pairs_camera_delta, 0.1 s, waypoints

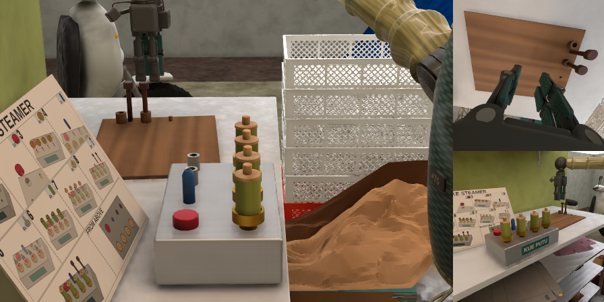R -167 -175 1641, 2 94 35, 11 -35 93, 38. Camera 581, -2 -94 -35

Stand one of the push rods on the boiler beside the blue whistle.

position x=-42 y=-13 z=+83 rotation rx=+0.6 ry=+1.3 rz=+0.9
